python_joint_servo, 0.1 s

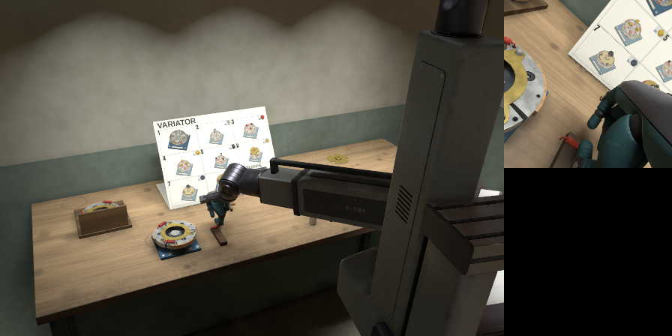R joints -46 81 80 -25 -51 44, 539 440 891, 0 1 -100, 98 22 0, 3, tips 17 32 104, 19 64 105, 6 36 87, -8 31 78, -18 32 70. Torso joints 677. Base. Camera -611 586 1674, 87 -19 -46, -21 -98 2
arm.servo_j([-0.803, 1.418, 0.080, -0.432, -0.898, 0.766])
arm.gripper.move(0.003)
arm.move_thumb(0.017, 0.032, 0.104)
arm.move_index(0.019, 0.064, 0.105)
arm.move_middle(0.006, 0.036, 0.087)
arm.move_ring(-0.008, 0.031, 0.078)
arm.move_little(-0.018, 0.032, 0.070)
torso.move(0.677)
base.move(0.000, 0.000, 0.000)

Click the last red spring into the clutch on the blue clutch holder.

arm.servo_j([-0.803, 1.397, 0.083, -0.438, -0.891, 0.771])
arm.move_index(0.019, 0.063, 0.105)
arm.move_middle(0.007, 0.036, 0.086)
arm.move_little(-0.018, 0.031, 0.070)
